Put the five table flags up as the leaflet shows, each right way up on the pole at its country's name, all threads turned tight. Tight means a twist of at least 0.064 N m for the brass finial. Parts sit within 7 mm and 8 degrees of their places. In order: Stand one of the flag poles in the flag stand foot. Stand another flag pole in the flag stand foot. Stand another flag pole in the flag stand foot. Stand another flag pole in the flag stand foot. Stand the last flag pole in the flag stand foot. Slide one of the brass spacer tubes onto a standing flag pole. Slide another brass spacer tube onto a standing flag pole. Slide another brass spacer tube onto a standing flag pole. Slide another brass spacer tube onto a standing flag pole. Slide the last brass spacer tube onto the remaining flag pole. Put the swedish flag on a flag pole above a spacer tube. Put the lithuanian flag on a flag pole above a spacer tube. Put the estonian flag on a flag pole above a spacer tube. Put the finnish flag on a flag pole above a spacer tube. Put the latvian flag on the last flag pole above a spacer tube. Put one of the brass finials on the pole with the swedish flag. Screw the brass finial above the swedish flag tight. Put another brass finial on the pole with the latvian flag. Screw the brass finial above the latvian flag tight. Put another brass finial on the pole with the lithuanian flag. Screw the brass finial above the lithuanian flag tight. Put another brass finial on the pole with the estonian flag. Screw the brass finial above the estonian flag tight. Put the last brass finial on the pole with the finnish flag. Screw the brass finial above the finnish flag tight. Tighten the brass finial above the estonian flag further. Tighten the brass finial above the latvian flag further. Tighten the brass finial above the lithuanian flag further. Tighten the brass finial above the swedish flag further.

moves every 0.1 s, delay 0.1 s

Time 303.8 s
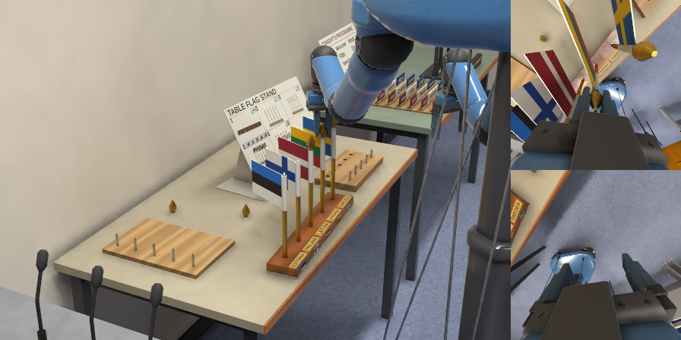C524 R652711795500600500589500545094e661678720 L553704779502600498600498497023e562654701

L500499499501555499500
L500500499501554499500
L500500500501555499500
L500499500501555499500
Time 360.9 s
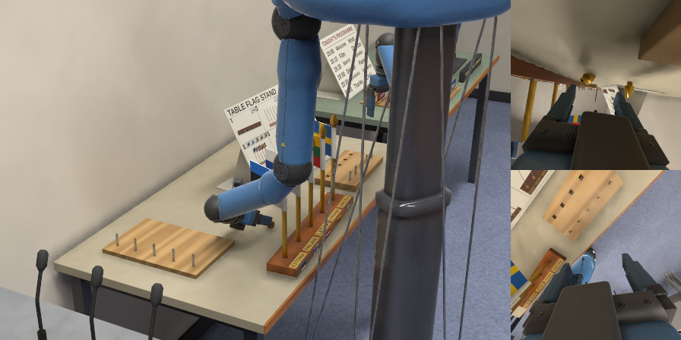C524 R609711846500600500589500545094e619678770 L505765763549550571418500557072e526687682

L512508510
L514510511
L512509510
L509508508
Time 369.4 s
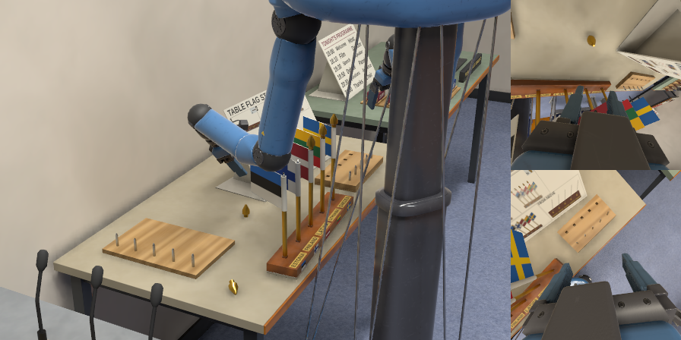C524 R606696830493590543587485546094e622687739 L496729780552580530509459591046e514685698

L513479554502478489500
L513478554502478487500
L513477554502478486500
L513477553502478485500
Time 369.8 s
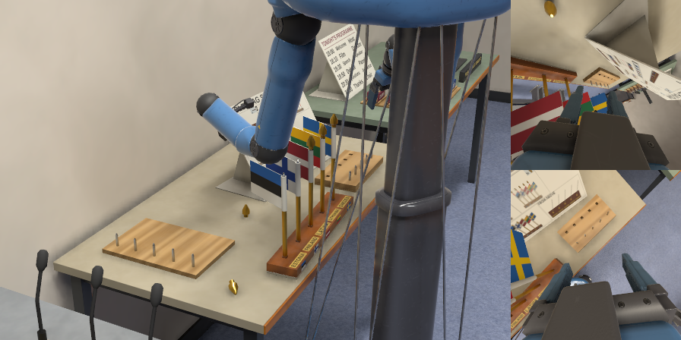C524 R606696830493590543587485546094e622687739 L501719804552570549473459587046e512683706

L513477553502477483500
L512476553502477482500
L512475553502477481500
L512475552501478479500
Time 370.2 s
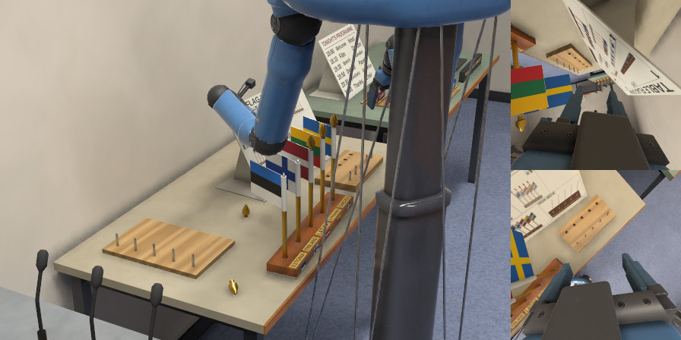C524 R606696830493590543587485546094e622687739 L506708827548555568437468571046e512680713

L512476550501479478500
L510479542502482481500
L508484531502486486500
L504492517501492492500
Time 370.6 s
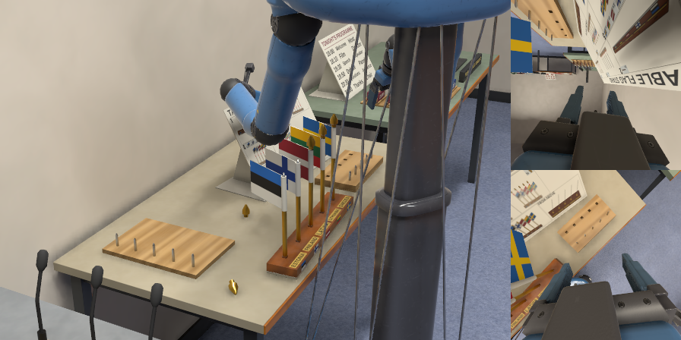C524 R606696830493590543587485546094e622687739 L511699846541540582414489549046e513677722

L501497506500497497500
L500500500
hold
hold
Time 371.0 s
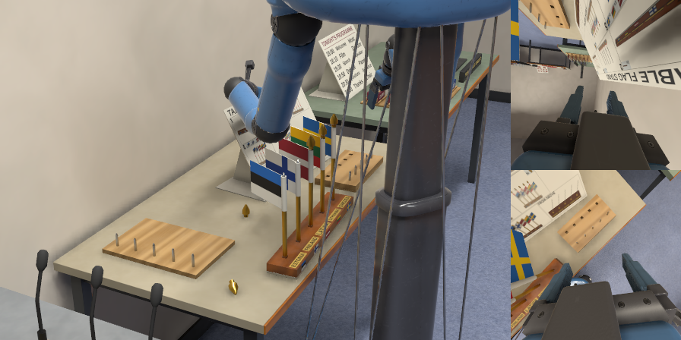C524 R606696830493590543587485546094e622687739 L512697849539538584411493545046e513676724

hold
R501500500
L500501500
hold
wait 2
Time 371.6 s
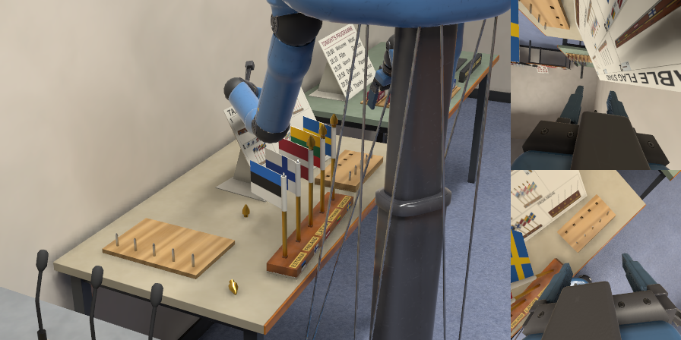C524 R606696830493590543587485546094e622687739 L512698849539538584411493545046e513676724

B498500502
B491500508
R501499499 B482501517
B472502526
B463503534
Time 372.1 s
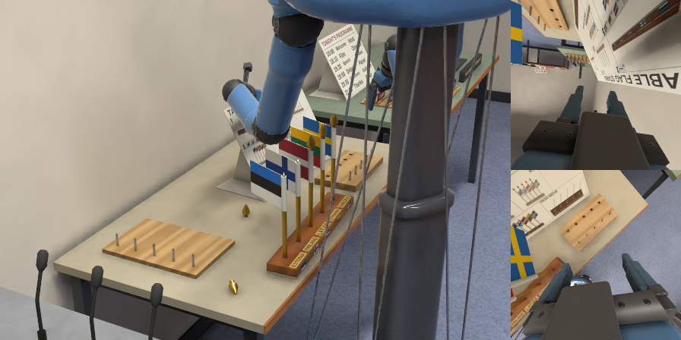C524 R604697829492590542586485549094e622687737 L509699845537539584410493543046e514676719

B455503541
B449503547
B443503553
L502499500 B439503557
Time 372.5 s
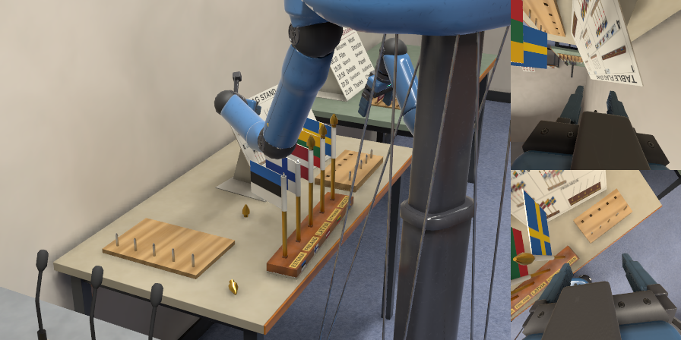C524 R595696811486590541580485559094e624687724 L498698816527538589405493531046e519676693

B436502561
B434502563
B432502564
B432503563
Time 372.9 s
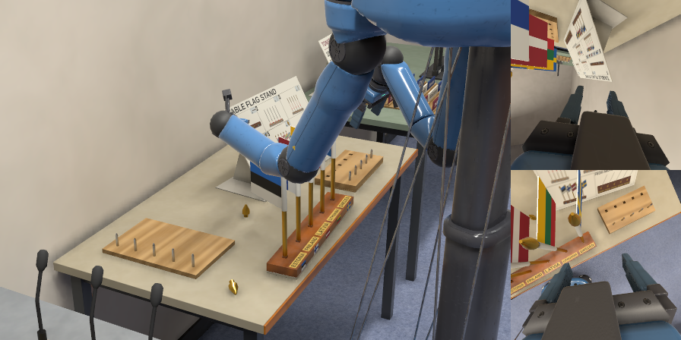C524 R585696790480590539569485571094e629687705 L489698779512538592401493516046e531676655

B435503561
B439503558
B443502554
B449502548
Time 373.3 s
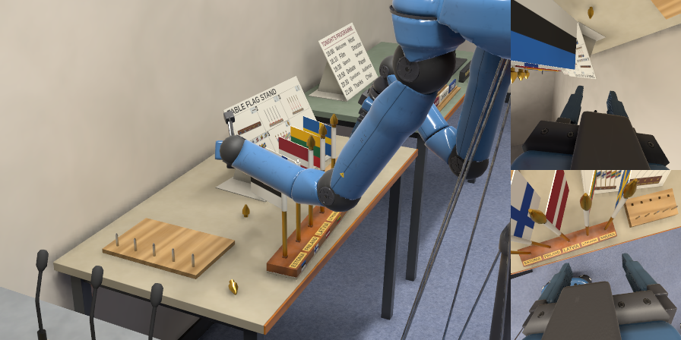C524 R579695758472590534553485584094e638687687 L488697727492538592400493494046e552676620

B456502542
B463503535
B471503527
B481502518
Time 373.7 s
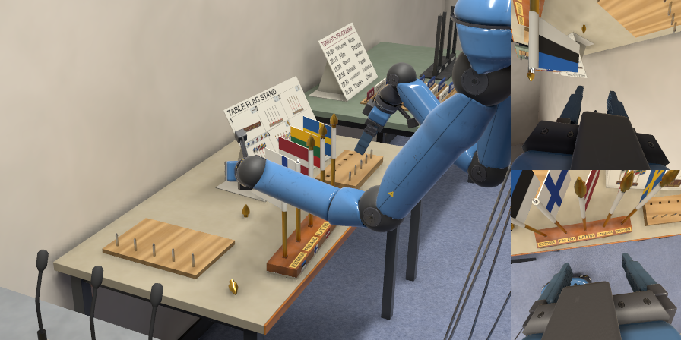C524 R579696738468590530541485590094e646687676 L492697695480538590402493481046e570676598

B491501510
hold
hold
hold
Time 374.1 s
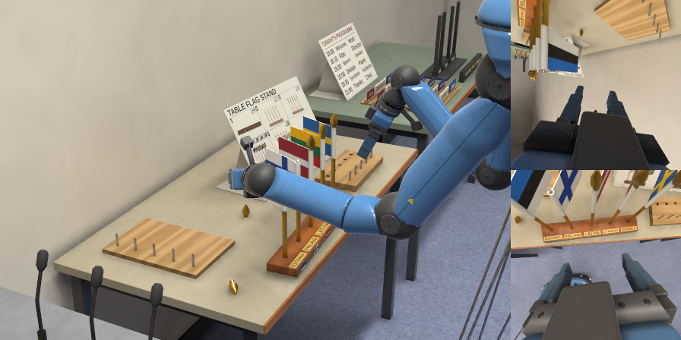C524 R579695733467590528538485591094e649687673 L494697687477538590403493478046e575676592

hold
hold
hold
hold
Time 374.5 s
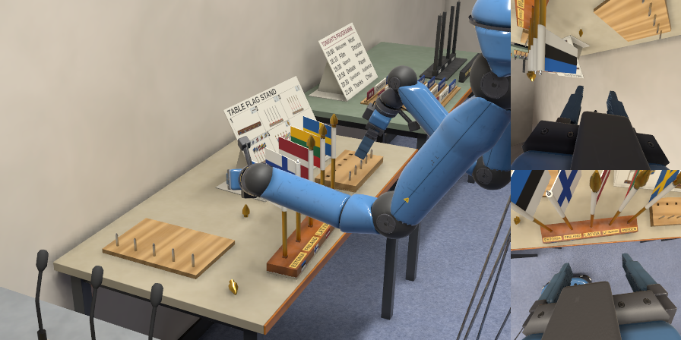C524 R578696734467590528538485591094e648687673 L493698688477538589403493478046e574676592

hold
hold
hold
R500501500 L500501500
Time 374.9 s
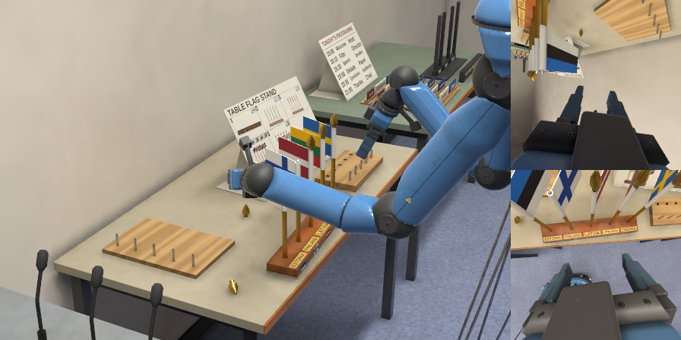C524 R579696733467590528538485591094e648687673 L493698687477538589403493478046e575676592

R501505499e500506500 L501505499e500506500
R501512499e500514500 L501512499e500514500
R500519500e500519500 L500519500e500520500
R500524500e501521499 L499524501e500521500
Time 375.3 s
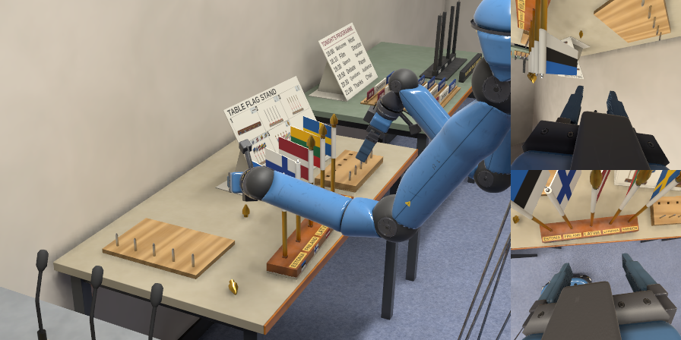C524 R579699733467590528538485591094e649690673 L494701687477538589403493478046e575679592

R500527500e503522498 L500526501e500521500
R500523500e501521499 L500523500e500521500
R500519500e500520500 L500520499e500521500
R500518500e499520501 L500518499e500520500
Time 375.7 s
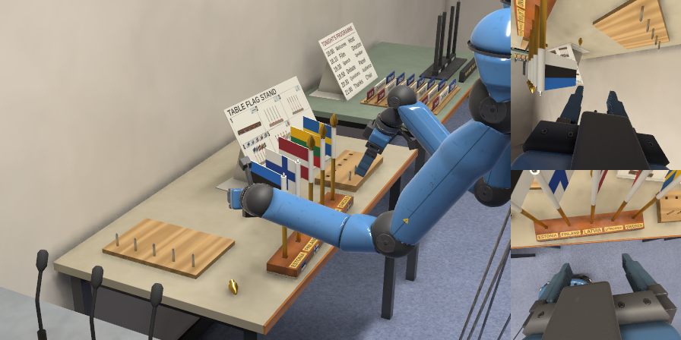C524 R578710733467590528538485591094e649699672 L493712688477538589403493478046e575688592

R500519500e500520500 L501519500e500520500
R500519500e500520500 L500519500e500520500
R500520500e500520500 L500520500e500520500
R500520500e500520500 L500520500e500520500
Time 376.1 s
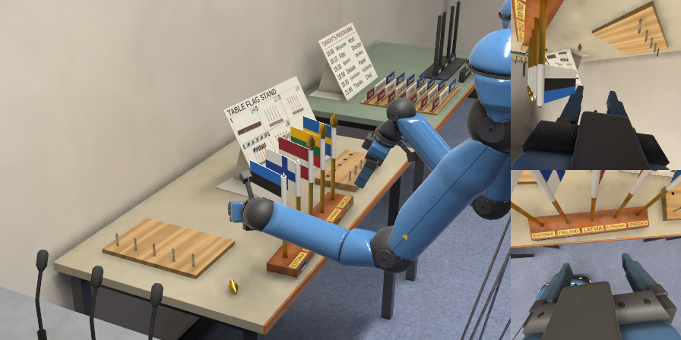C524 R578718733467590528538485591094e649708672 L493720687477538589403493478046e575697592

R501519500e500520500 L500519500e500520500
R501519500e500520500 L500519500e500520500
R500518500e499520501 L500517500e500520500
R500513500e497519503 L500512500e500520500
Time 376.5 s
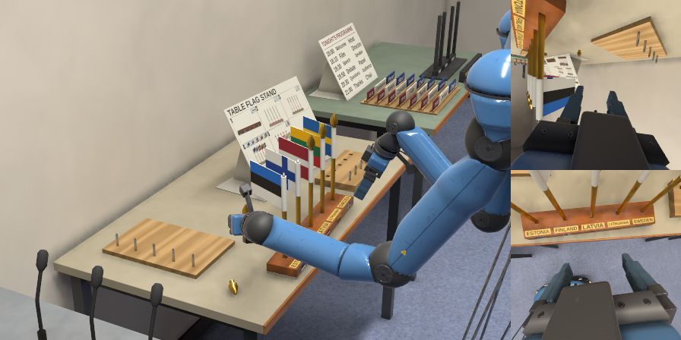C524 R579727733467590528538485591094e649717672 L493729687477538589403493478046e575706592

R500505500 L500505500
hold
L501500499
hold
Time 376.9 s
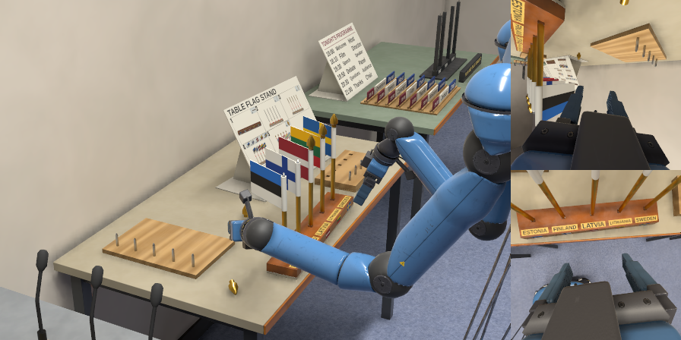C524 R578731733467590528538485591094e648722673 L493732688477538589403493478046e575711592

hold
L497512497499497498500
L494525494499495497500
L491535491499492496500
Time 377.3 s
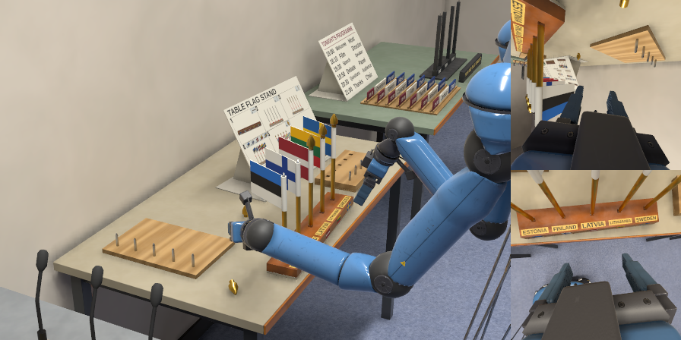C524 R579731733467590528538485591094e648722673 L493734687476539589403494476046e575711592

L489540488498490495500
L490543487497489496500
L490542487496489497500
L492535488496491497500
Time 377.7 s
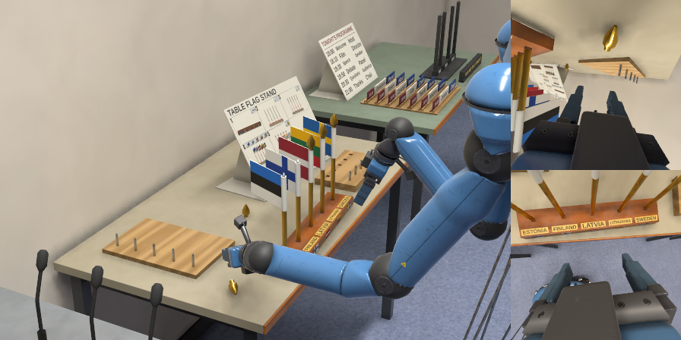C524 R579731733467590528538485591094e648722673 L489751682466543584407499463046e575711591

L494524491497493498500
L497513495
L500504499
hold
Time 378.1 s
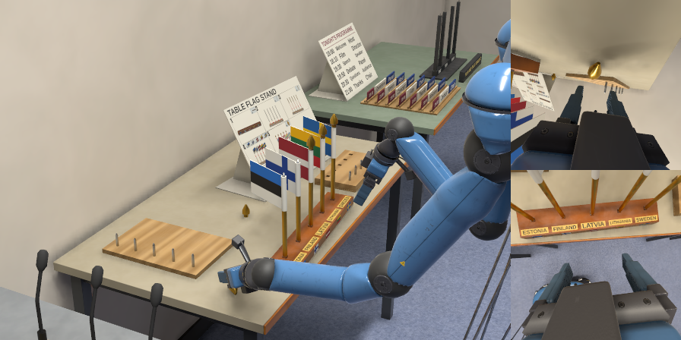C524 R578731733467590528538485591094e648722673 L486763678459547578411500454046e574710592

hold
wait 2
L500499499
hold
hold
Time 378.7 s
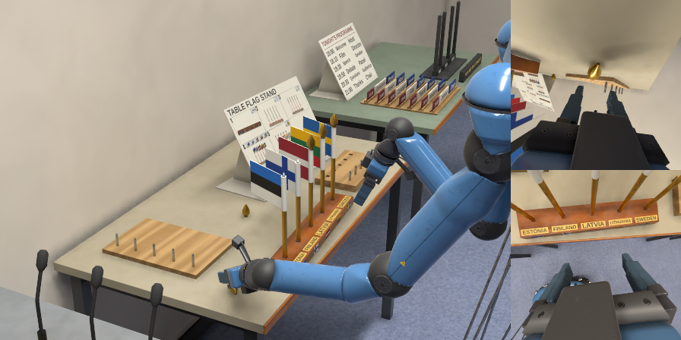C524 R579731733467590528538485591094e648722673 L486763678459548578411500454046e574711592

L500500500
hold
L500501501500501500500
L502507506500508500500
L504513509501514501500
L502516507501511501500
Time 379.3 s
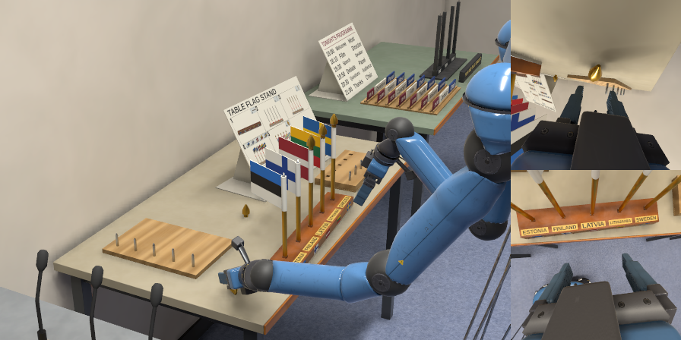C524 R579731733467590528538485591094e648722673 L487764679464548580409500458046e572709593

L501517503501505500500
L501515501
L501511500
L500505499
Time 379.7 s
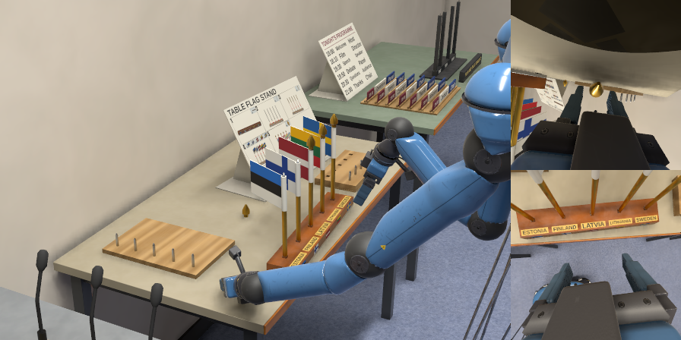C524 R578731733467590528538485591094e648722673 L487772681472546584405500468046e562701598

hold
L500501500
L500500501500500500460
L500500500499500500460
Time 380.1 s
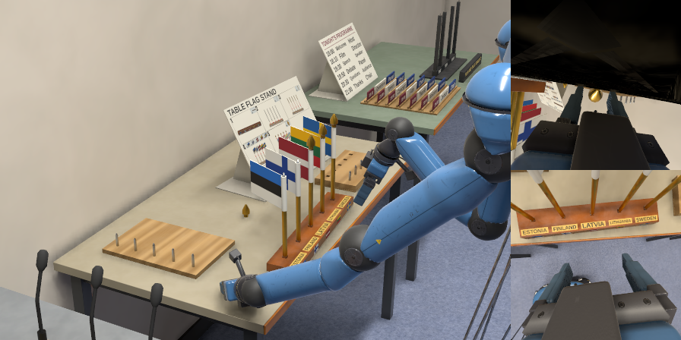C524 R579731733467590528538485591094e648722673 L487773681472546584405500468046e559698599

L500500500499500500460
hold
L500499500
hold
